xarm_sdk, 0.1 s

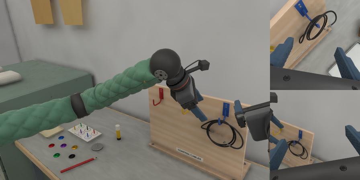R 746 -337 1313, 84 54 -7, 53 -76 38, 110. L 826 -117 1188, 58 -18 -79, -67 -65 -35, 79. Camera 282 -494 1508, 56 75 -36, 78 -62 -7
right.set_servo_cartesian([746.0, -336.7, 1312.6, 100.6, -67.0, 113.3])
right.set_gripper_position(850)
left.set_servo_cartesian([826.5, -117.1, 1188.0, -156.3, -30.3, -58.4])
left.set_gripper_position(610)

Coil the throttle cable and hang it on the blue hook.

right.set_servo_cartesian([746.0, -336.7, 1312.7, 100.8, -66.9, 113.2])
left.set_servo_cartesian([809.4, -125.4, 1212.5, -156.1, -30.2, -58.5])
left.set_gripper_position(653)
